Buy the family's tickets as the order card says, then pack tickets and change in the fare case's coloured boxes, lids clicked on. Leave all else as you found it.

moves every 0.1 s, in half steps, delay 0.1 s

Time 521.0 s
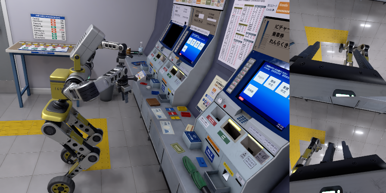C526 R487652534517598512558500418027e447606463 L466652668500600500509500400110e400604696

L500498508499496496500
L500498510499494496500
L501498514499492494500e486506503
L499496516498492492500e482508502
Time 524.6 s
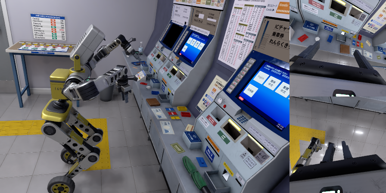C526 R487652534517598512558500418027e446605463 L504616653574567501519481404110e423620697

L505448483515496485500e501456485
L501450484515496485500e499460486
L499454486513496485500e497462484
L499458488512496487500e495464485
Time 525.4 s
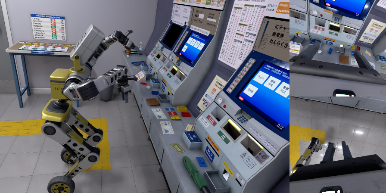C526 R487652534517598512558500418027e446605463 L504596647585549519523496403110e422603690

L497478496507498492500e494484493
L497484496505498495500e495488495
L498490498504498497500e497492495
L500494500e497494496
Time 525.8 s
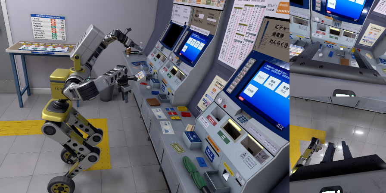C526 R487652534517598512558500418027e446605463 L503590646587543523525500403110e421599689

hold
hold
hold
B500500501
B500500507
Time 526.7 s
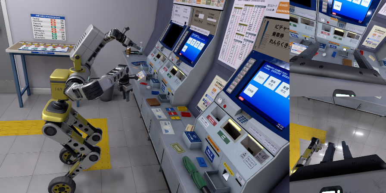C526 R489652539516598513561500421027e451605466 L499590651586543528530500405110e415598690

B497500558
B496500566
B496500571
R500500502 B496499575
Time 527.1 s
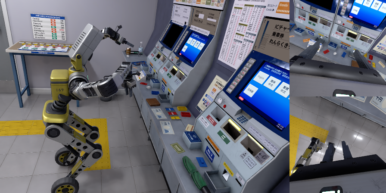C526 R492652559513598516576500435027e467605478 L480590671579543544548500413110e393598692

L500500500 B496499577
B496500578
L498500500500498498500 B496500577
B496500574
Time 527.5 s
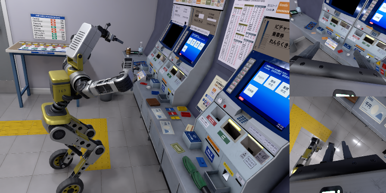C526 R491653580510598518587500451027e485605498 L456590687569543559565500424110e363598689

B497500569
B497500563
B497499556
L502500500 B497500547
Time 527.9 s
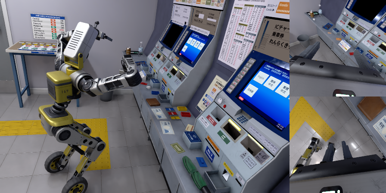C526 R485653603505598520596500473027e497605520 L426590699553542574581499442110e338598681

B498500536
R500500498 B499500525
R502500498 L502500500 B500500514
R502500498 L504498499500502502500 B501500506
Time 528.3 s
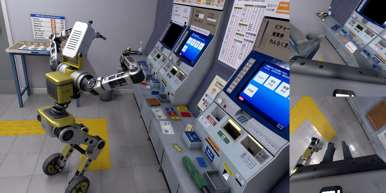C526 R481652612503598520599500483027e502605532 L412590702545542579587499450110e325598674

L502500500 B506500507
L502500500500500500500 B513500515
B520500525
L498502502 B527501534
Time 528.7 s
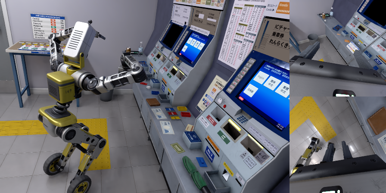C526 R481652616503598520599500485027e505605537 L411590704544542580588500452110e324598674

R500500502 B534502543
B540502550
B545502557
B550503563
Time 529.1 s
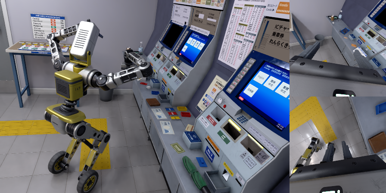C526 R483652639500598521600500498027e516605564 L402590718533542584593500463110e319598677

R498500502 L498500502 B555503568
B558504573
B561504577
B563505580
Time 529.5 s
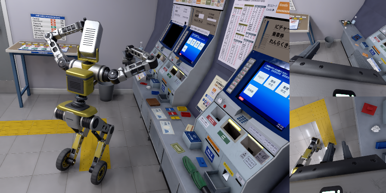C526 R480652677496598520598500518027e527605610 L385590738515542589599500483110e312598681

B564505581
B565505581
L498500498 B565505581
B564505580
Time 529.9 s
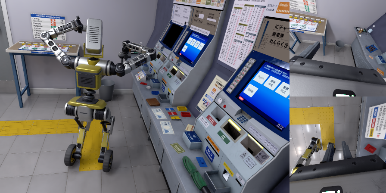C526 R466652721491598518591500541027e529605667 L359590757493542590600500507110e302598683

B562505578
B559504575
L500500500 B555503571
B551503565
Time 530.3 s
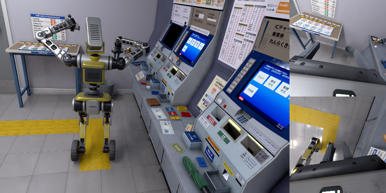C526 R440652763487598515577500564027e516605721 L327590769470542585594500533110e293599683

B547503559
L500500500 B542502552
B536501545
B530501537
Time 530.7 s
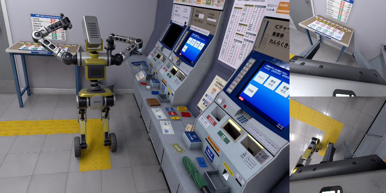C526 R417652785484598513565500576027e498605760 L305590772456542579587500549110e285599682

R502500498 B523501529
L502500500 B516500520
R502498500 B508500511
R504498499 L504498501 B504500501
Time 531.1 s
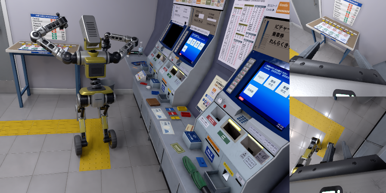C526 R406653794483598512559500581027e487605778 L295590773449542575583500556110e282598681

B508500491
B517500480
B528499470
R500502502 L499502504 B538498460
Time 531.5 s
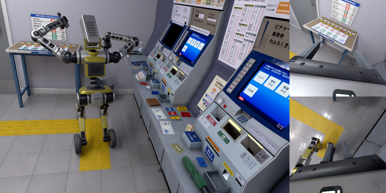C526 R408652798484598513562500579027e487605779 L296590781452542577585500553110e280598687

B546498451
B553498443
B558497437
B563496432
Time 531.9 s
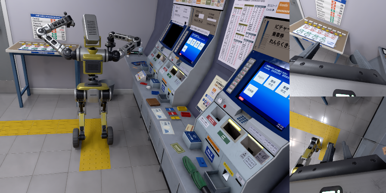C526 R416652813485598515571500570027e493605784 L303590811463542583591500541110e275598723

R502502502500502500500 L502500502 B566495428
L502500502 B568495426
B568495426
B567496427
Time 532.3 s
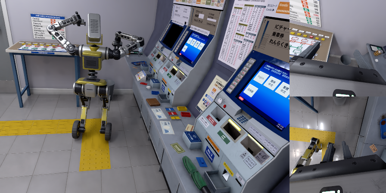C526 R434653834489598518585500552027e502605789 L323590856481542589598500521110e276598776

B564496429
B560496434
B555496440
B548497447
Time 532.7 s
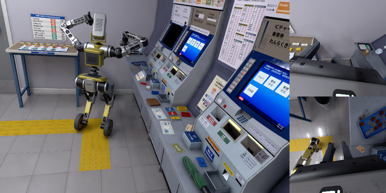C526 R458653853493598520595500531027e513605792 L355590900503542591600500497110e289598828

B541498456
R498498498 B532499465
L498500498 B523500475
B513500486
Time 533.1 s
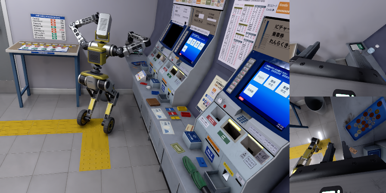C526 R471653860496598520598500520027e520605793 L375590919513542590599500486110e303598860

R498498500 L495498497
R498498500500498500500
hold
hold
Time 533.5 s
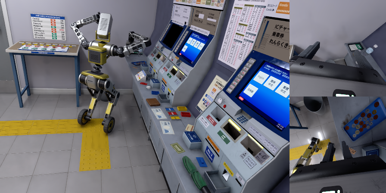C526 R473652861496598520598500518027e521605794 L378590922515542589599500483110e306598865

hold
R505504503500506500500
R512508508502516500500
R519512512502526498500
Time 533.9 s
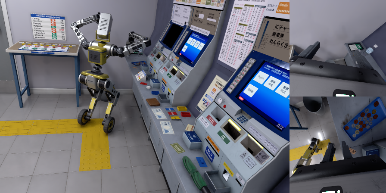C526 R474653861496598520599500516027e521605794 L378590922515542589599500483110e305598865

R524516515502532498500
R526518519502536498500
R528518519504538497500
R528518519504538497500
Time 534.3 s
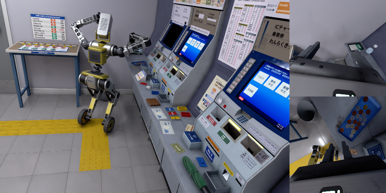C526 R480656865504598522599499490027e521606795 L378590922515542589599500483110e305598865

R526518519502538498500e494492509
R526518517502538498500
R526516517504536497500
R528518517504536497500
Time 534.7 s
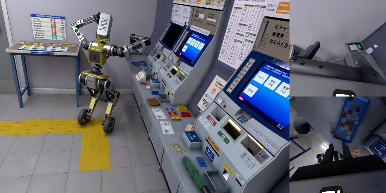C526 R485660869512597521593497462027e520605797 L378590922515542589599500483110e306598865

R528518519502538498500
R528518517502538498500
R526518517504536497500
R526518517504536497500e492494518
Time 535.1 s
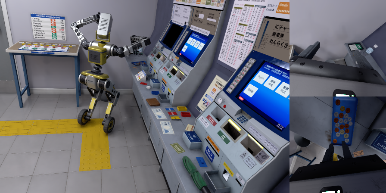C526 R491664872518597519580496440027e519605801 L378590922515542589599500483110e306598865

R526518517504538497500
R528516517502538498500
R528518515502536498500
R526518515504536497500
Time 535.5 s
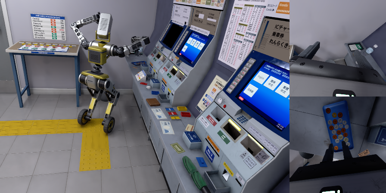C526 R497668876525596515560497420027e517604805 L378590922515542589599500483110e305598865

R526518515504536497500
R526518515502536498500
R526518517502538498500
R526518517504538497500e497520525
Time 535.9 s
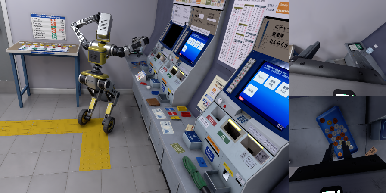C526 R502672879530595508536497407027e516605810 L378590922515542589599500483110e305598865

R526518515504536497500
R528518515504536497500
R526520515504536497500
R523536513502536498500
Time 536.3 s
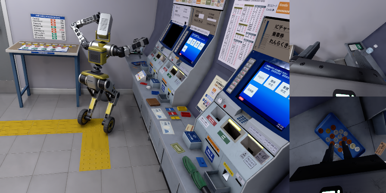C526 R509676883533594501505499400027e515609815 L378590922515542589599500483110e306598865

R521552512502532498500
R514554509502520498500
R505546503
R500528500
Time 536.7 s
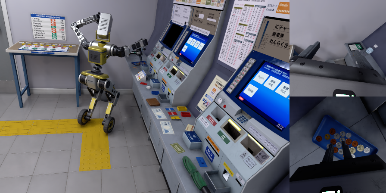C526 R513685885534594495486500401027e513614821 L378590922515542589599500483110e305598865

hold
hold
hold
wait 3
R502510500
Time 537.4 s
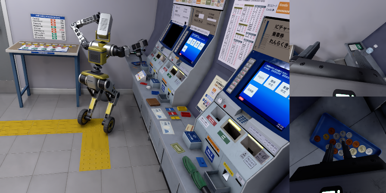C526 R513689885534594495486500401027e513615822 L378590922515542589599500483110e306598865

R506518499500502500500
R506520499
R502514500
R500508500
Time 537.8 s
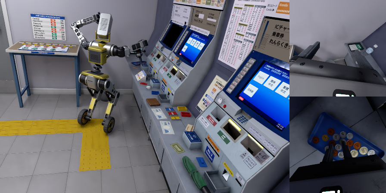C526 R514692885534594495485500401027e514617822 L378590922515542589599500483110e306598865

hold
hold
R500500500500500502497
hold
R500500500500500500497
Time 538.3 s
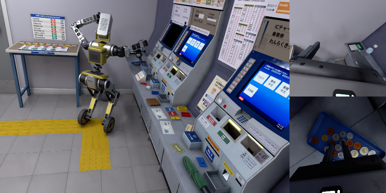C526 R514692885534594495485500401023e514617822 L378590922515542589599500483110e305598865

hold
hold
hold
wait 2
R498486500
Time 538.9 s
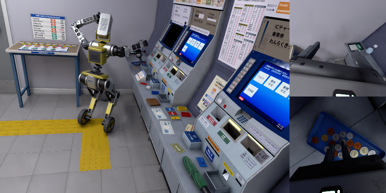C526 R514692885534594495485500401022e514617822 L378590922515542589599500483110e305598865

R496472499500496500500
R486474493500486500500
R474486485500476500500
R466494483500470500500
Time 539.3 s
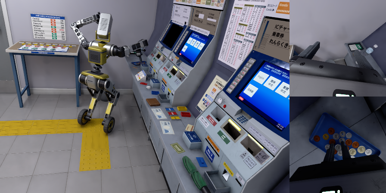C526 R512688884534594497490500401022e514615820 L378590922515542589599500483110e305598865

R466496483500468500500
R466496483500466500500
R466496483500468500500
R473498487500476500500
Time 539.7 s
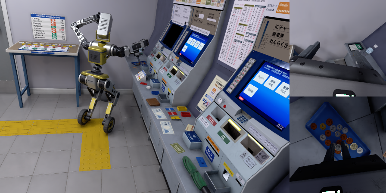C526 R505687880534594505514500401022e516613816 L378590922515542589599500483110e305598865

R484500491498486500500
R493500495498492500500
hold
hold
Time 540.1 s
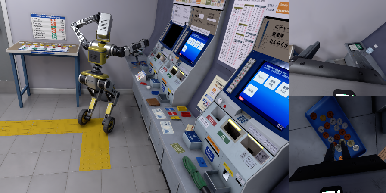C526 R501687878533594509527500404022e517613814 L378590922515542589599500483110e306598865

hold
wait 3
R493508497500496500497
R487514497500494500500
R487518497500494500500
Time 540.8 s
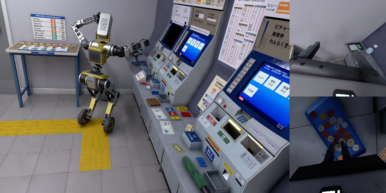C526 R500688878533594509528500404022e517613814 L378590922515542589599500483110e305598865

R491518498500494500500
R496516499
R498512498500500500506
R500508500
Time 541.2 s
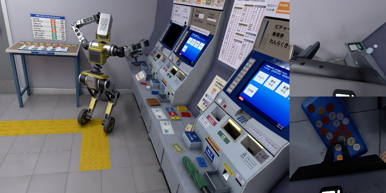C526 R498691878533594510531500405022e517614815 L378590922515542589599500483110e305598865

hold
R500500500
hold
R500502500
R500504500
hold
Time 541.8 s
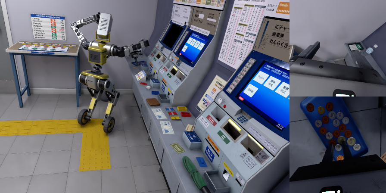C526 R498692877533594510531500405028e517615815 L378590922515542589599500483110e305598865

R500502500500498500497
hold
R500502500500500500497
hold
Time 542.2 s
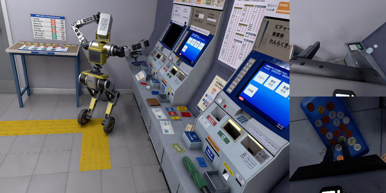C526 R498692878533594511532500405024e517615815 L378590922515542589599500483110e305598865

R500502500500500500497
hold
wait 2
R500486498500498500500
R500470498500494502500
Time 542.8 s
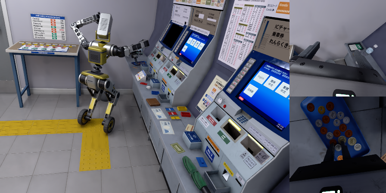C526 R498692877533594511532500405022e517615815 L378590922515542589599500483110e305598865

R501474496500482502500
R502488491500470500500
R502498489500464500500
R501498487500462500500
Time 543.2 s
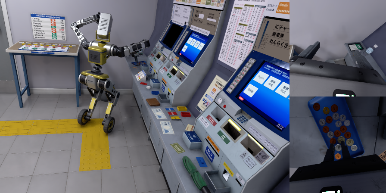C526 R498688876530594516547500412022e519614811 L378590922515542589599500483110e305598865

R501498487500460500500
R501498487500460500500
R501500487500462500500e518520461
R501500487500462500500e517524464
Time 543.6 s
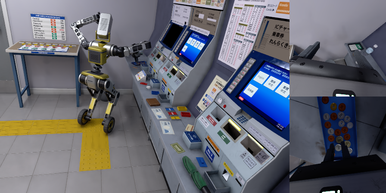C526 R498688874525594523568500427022e523616803 L378590922515542589599500483110e305598865

R501500487500462500500
R499498488500462500500
R499498488500462500500
R501498487500462500500
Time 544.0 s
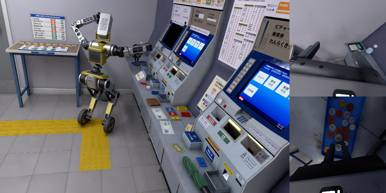C526 R498687871517594530586500449022e526620795 L378590922515542589599500483110e305598865

R501498485500462500500
R499498486500464500500
R500498490500470500500
R501498494500480500500
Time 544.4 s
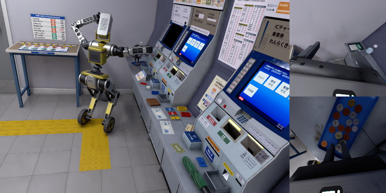C526 R498687868507594534598500478022e528623787 L378590922515542589599500483110e305598865

R499500496500490500500
hold
R500500500
hold
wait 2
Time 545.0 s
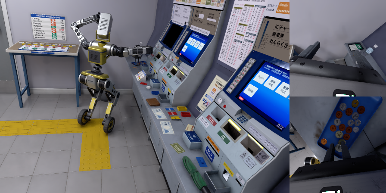C526 R498687867505594534599500485022e528624785 L378590922515542589599500483110e305598865

hold
R498508492500500500497
R499514486500500500497
R499518486500500500497
R500518490500500500497
R501516496500500500497
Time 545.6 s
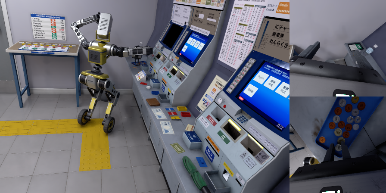C526 R498689865505594534599500485022e528626783 L378590922515542589599500483110e305598865

R502512498500500500504
R500506500
hold
R500500500496500501500
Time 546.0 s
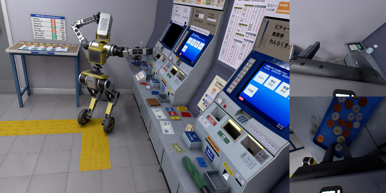C526 R498692864505594534599500485026e528627783 L378590922515542589599500483110e305598865

R500500500490500500500
R500500500484500501500e494478530
R500502500480500502500
R500504500486500503500
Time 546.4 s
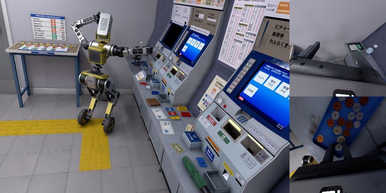C526 R498692864504596528599500485026e528624786 L378590922515542589599500483110e305598865

R500506500492500502500
R500504500
hold
hold
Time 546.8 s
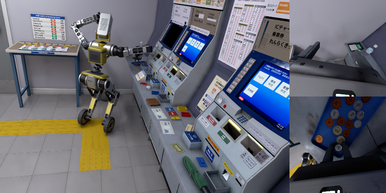C526 R498693864503598520599500485026e527623790 L378590922515542589599500483110e305598865

R500502500500498500497
hold
R500502500500500500497
hold
R500502500500500500497
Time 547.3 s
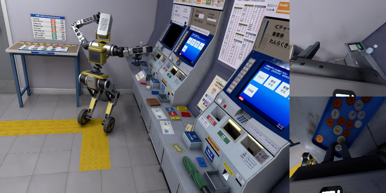C526 R498693864503598520599500486022e527623790 L378590922515542589599500483110e305598865

R500502500500500500497
R500502500500500500497
R500502500500500500497
R500502500500500500497
R500502500500500500497
R500502500500500500497
R500494500500500500497
R502480502500500500497
R515474515500502500497
R537480539500506500497
